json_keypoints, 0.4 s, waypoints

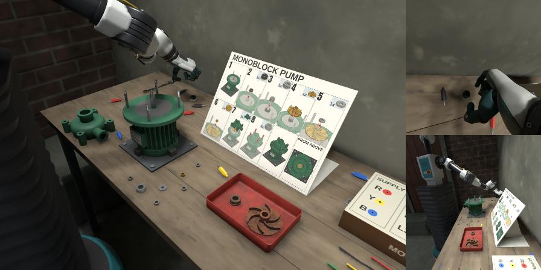R 258 -707 85, 17 -4 -99, -24 -97 -1, 26, tips 16 19 107, 16 75 107, 7 44 74, -10 40 66, -21 39 59. Base. Camera -796 -287 592, 75 -35 -57, -43 -90 -1
{"arm": {"points": [237.6, -702.5, 203.2, 263.1, -684.6, 85.1, 252.0, -728.9, 84.8], "thumb": [16.2, 18.7, 106.7], "index": [16.4, 74.7, 107.5], "middle": [6.6, 44.0, 74.5], "ring": [-10.0, 40.1, 66.0], "little": [-21.4, 38.9, 59.5]}, "base": [0.0, 0.0, 0.000]}

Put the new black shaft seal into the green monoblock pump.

{"arm": {"points": [218.2, -726.4, 172.4, 243.8, -708.6, 54.3, 234.6, -753.2, 54.4], "thumb": [16.1, 19.4, 106.7], "index": [16.3, 74.3, 107.8], "middle": [6.6, 44.0, 74.6], "ring": [-10.0, 40.0, 65.8], "little": [-20.9, 39.0, 59.3]}, "base": [0.1, 0.1, 0.000]}
